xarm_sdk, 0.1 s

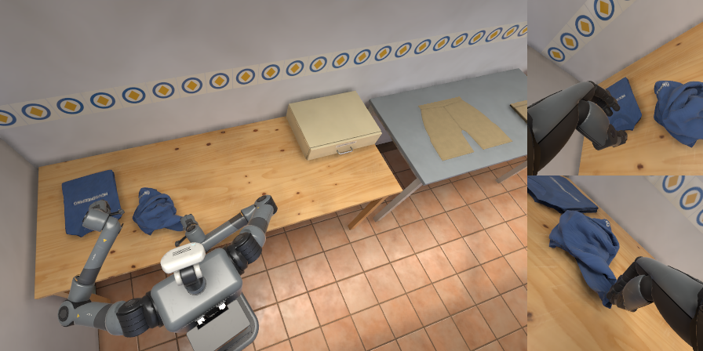R 416 -81 885, 8 1 -100, 99 -11 8, 0, tips 14 43 123, 23 45 123, 6 53 124, -13 47 121. L 571 196 1097, 1 1 -100, -100 0 -1, 40, tips 17 -19 123, 26 -75 125, 6 -75 124, -15 -75 121. Base. Camera -167 -30 2379, 37 -33 -87, -55 -83 8
right.set_servo_cartesian([416.4, -81.1, 885.5, 175.7, -0.8, 83.6])
right.set_gripper_position(0)
right.move_thumb(13.9, 42.9, 123.1)
right.move_index(23.3, 45.2, 123.1)
right.move_middle(5.6, 52.8, 123.6)
right.move_ring(-12.6, 47.0, 120.7)
left.set_servo_cartesian([571.3, 196.0, 1096.8, -179.6, 0.3, -89.7])
left.set_gripper_position(353)
left.move_thumb(16.7, -18.8, 123.3)
left.move_index(26.1, -75.1, 124.7)
left.move_middle(5.6, -75.1, 124.2)
left.move_ring(-15.1, -75.4, 121.1)
base.move(0.0, 0.0, 0.0)

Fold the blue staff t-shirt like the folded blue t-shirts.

right.set_servo_cartesian([419.4, -82.1, 892.4, 175.7, -0.8, 83.6])
right.move_thumb(21.9, 76.9, 104.5)
right.move_index(21.7, 27.6, 113.6)
right.move_middle(5.6, 42.8, 119.4)
right.move_ring(-12.1, 47.0, 120.7)
left.set_servo_cartesian([571.2, 195.9, 1096.8, -179.6, 0.3, -89.7])
left.move_thumb(16.8, -19.5, 123.3)
left.move_index(26.1, -74.9, 124.7)
left.move_middle(5.6, -74.4, 124.2)
left.move_ring(-15.4, -75.4, 121.0)
base.move(-0.2, 0.0, 0.0)
